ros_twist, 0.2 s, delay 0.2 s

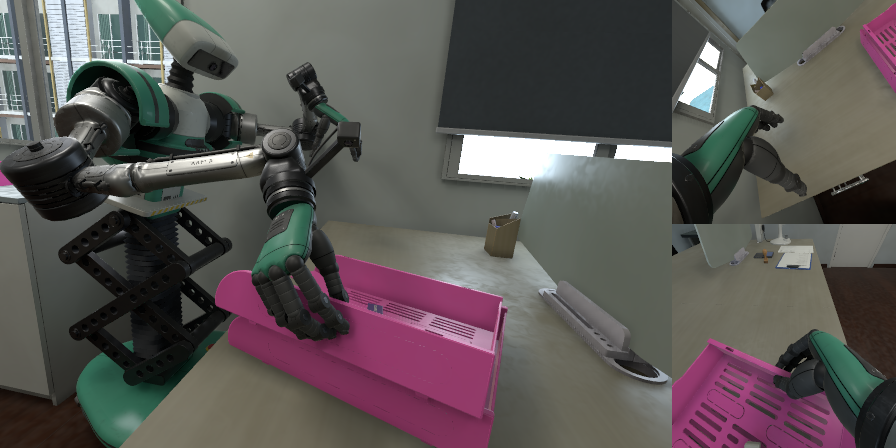R 632 -544 107, 59 -7 -81, -22 -97 -7, 5, tips 15 34 124, 21 53 125, 4 55 125, -13 54 122, -28 53 109. L 512 31 258, 0 0 -100, -100 0 0, 96, tips 15 12 123, 21 -106 124, 4 -106 125, -13 -107 122, -28 -104 102. Camera 671 -852 287, -15 96 -24, 98 17 7

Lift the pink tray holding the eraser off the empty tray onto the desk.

right_twist: {linear: {x: -0.002, y: -0.007, z: 0.013}, angular: {x: 0.20, y: -0.08, z: 0.00}}
right_gripper: {position: 0.000}
right_thumb: {thumb_x: 0.000, thumb_y: 0.000, thumb_z: 0.000}
right_index: {index_x: 0.000, index_y: 0.000, index_z: 0.000}
right_middle: {middle_x: 0.000, middle_y: 0.000, middle_z: 0.000}
right_ring: {ring_x: -0.001, ring_y: -0.002, ring_z: -0.005}
right_little: {little_x: -0.001, little_y: -0.008, little_z: 0.000}
left_twist: {linear: {x: 0.000, y: 0.000, z: 0.000}, angular: {x: 0.00, y: 0.00, z: 0.00}}
left_gripper: {position: 0.096}
left_thumb: {thumb_x: 0.000, thumb_y: 0.000, thumb_z: 0.000}
left_index: {index_x: 0.000, index_y: 0.000, index_z: 0.000}
left_middle: {middle_x: 0.000, middle_y: 0.000, middle_z: 0.000}
left_ring: {ring_x: 0.000, ring_y: 0.000, ring_z: 0.000}
left_little: {little_x: 0.000, little_y: 0.000, little_z: 0.000}
